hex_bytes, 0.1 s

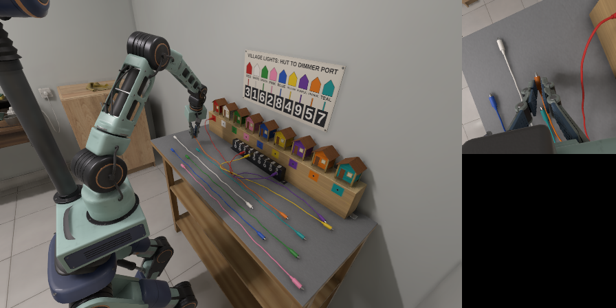R -189 532 1043, -16 94 29, 87 -1 50, 11. Base. Camera 598, 1 53 85, 100 -2 0

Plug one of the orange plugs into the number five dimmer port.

7A88317167B47F68D5F66800800800
